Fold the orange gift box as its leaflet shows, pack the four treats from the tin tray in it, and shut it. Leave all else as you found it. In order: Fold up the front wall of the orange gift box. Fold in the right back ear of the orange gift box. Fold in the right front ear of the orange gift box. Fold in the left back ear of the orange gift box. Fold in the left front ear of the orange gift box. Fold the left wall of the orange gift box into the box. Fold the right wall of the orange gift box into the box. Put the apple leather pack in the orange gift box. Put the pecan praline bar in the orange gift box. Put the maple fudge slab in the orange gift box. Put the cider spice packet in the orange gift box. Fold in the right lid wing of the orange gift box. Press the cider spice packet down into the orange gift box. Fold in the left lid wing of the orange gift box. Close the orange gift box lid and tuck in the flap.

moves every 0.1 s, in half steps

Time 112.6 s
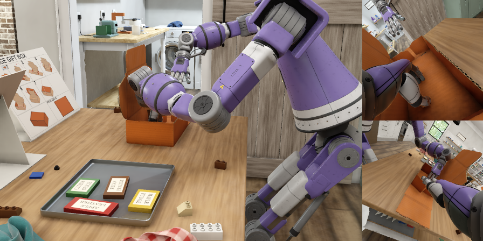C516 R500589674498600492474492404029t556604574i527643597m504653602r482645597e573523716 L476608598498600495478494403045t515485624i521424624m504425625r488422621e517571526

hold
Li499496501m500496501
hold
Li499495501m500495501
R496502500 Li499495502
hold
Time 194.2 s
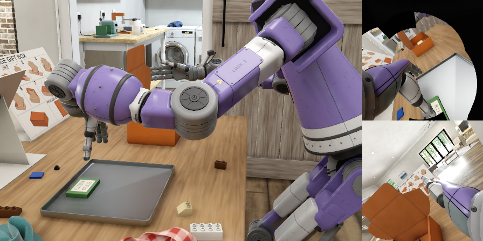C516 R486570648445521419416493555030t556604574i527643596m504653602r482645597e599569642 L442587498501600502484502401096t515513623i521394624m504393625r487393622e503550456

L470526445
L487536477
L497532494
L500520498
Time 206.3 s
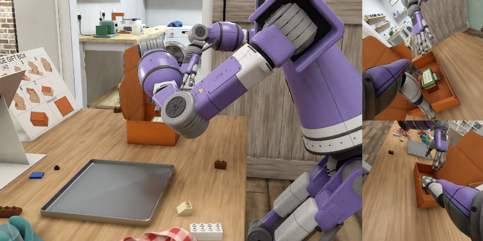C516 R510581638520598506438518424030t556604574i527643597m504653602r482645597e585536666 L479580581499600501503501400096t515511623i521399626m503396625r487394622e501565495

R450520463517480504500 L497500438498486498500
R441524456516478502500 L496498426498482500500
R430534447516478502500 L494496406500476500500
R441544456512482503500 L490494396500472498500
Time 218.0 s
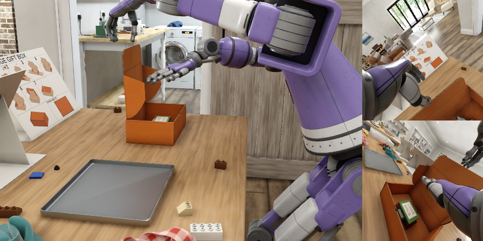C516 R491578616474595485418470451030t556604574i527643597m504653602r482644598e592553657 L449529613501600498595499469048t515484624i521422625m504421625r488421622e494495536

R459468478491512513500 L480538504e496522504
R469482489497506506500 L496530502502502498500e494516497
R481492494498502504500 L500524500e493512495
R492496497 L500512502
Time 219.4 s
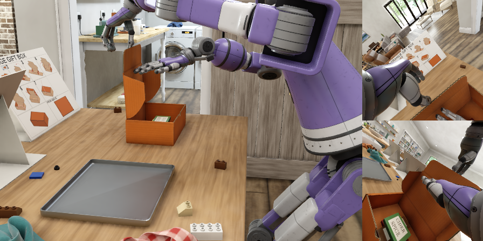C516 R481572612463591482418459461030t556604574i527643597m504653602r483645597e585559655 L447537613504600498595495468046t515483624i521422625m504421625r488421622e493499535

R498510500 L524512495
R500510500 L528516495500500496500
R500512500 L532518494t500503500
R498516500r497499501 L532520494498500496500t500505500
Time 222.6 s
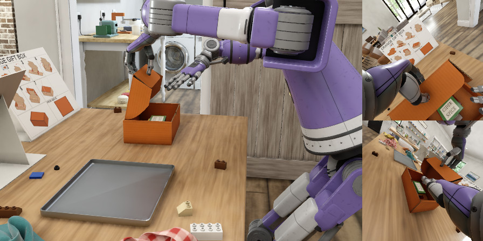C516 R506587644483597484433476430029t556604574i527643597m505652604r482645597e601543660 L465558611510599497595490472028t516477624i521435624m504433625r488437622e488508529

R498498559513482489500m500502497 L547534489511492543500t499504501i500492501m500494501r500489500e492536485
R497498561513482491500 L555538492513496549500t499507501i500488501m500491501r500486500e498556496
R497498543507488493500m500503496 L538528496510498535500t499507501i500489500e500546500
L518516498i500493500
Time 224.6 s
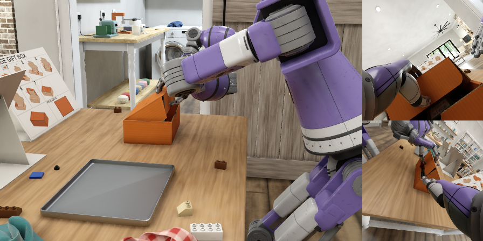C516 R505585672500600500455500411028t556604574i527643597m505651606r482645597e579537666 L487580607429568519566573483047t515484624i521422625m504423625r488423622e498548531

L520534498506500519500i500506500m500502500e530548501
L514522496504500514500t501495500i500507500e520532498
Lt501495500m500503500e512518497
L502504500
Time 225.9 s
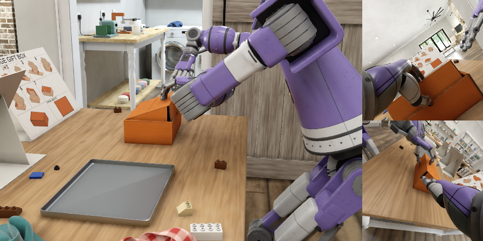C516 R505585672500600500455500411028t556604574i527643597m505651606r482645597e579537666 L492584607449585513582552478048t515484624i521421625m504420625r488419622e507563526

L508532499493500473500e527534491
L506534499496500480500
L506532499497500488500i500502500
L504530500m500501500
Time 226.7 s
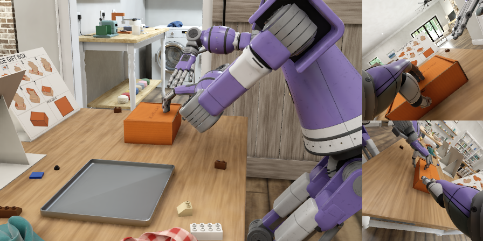C516 R505585672500600500455500411028t556604574i527643597m505651606r482645597e579537666 L495593606463592510589538476052t515486624i521421625m504418625r488419622e512569524

L498484498t500506500i501495500m500497501r500495500
L497464490500504496500t500511500i501488500m500490501r500490500
L486456463497514492500e463484458
L474466432493526489500i500494500m500495499e449482417
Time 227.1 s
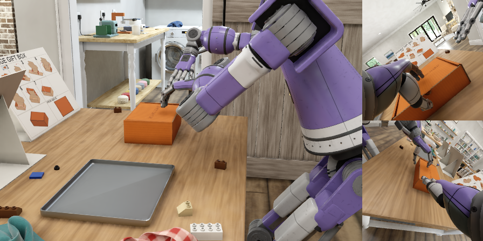C516 R505585672500600500455500411028t556604574i527643597m505651606r482645597e579537666 L494588603466594510589535471070t515495624i522411625m504410626r487411622e508568520

L465472417490532487500r500498500e450480391
L464476413490534487500e457474384
L464476413491536487500e462466377
L464478415491534487500e473460380
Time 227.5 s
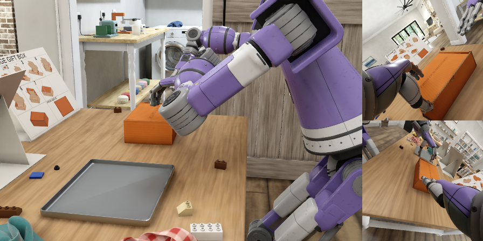C516 R505585672500600500455500411028t556604574i527643597m505651606r482645597e579537666 L487583585478597511582525448072t515497624i521409625m504410625r487409622e498562496

L464476415491534487500e481452381
L464476415490534485500
L462476416490534485500
L461478418491534487500
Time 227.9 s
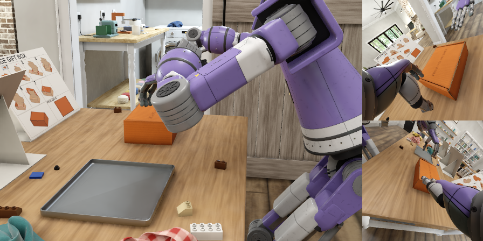C516 R505585672500600500455500411028t556604574i527643597m505651606r482645597e579537666 L479578567490599508567513427073t515497624i521409625m504410625r487409622e496551471

L468482433493528489500
L477486452495520491500
L485490472497512494500
L492496485
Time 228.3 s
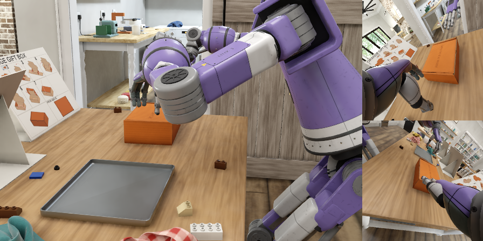C516 R505585672500600500455500411028t556604574i527643597m505651606r482645597e579537666 L474574555497600505555506417073t515497624i521409625m504410625r487409622e497543459

hold
hold
hold
L500500500
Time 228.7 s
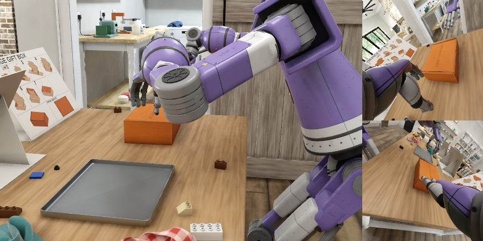C516 R505585672500600500455500411028t556604574i527643597m505651606r482645597e579537666 L474574555497600505555506416073t515497624i521409625m504410625r487409622e498543459

hold
hold
hold
hold
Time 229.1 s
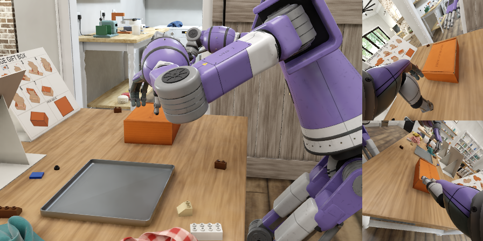C516 R505585672500600500455500411028t556604574i527643597m505651606r482645597e579537666 L474574555497600505555506417073t515497624i521409625m504410625r487409622e498543459

done
